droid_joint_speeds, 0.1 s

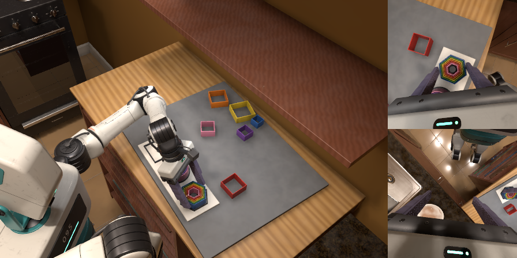R joints 159 9 -139 59 -21 109 -149, 418 -139 1173, 0 0 -100, 0 100 0, 128. L joints 92 62 -60 123 -86 101 44, 426 244 948, 35 -11 -93, -28 -96 1, 85. Torso joints 211. Base. Camera 553 -322 1911, -14 64 -75, 98 21 0

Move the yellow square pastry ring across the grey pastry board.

[-0.01, -0.02, 0.00, -0.02, 0.00, 0.01, 0.00, 0.00, 0.24, 0.07, -0.05, -0.22, 0.13, 0.11, -0.13, 0.34, 0.000, 0.000, 0.000, 0.00]
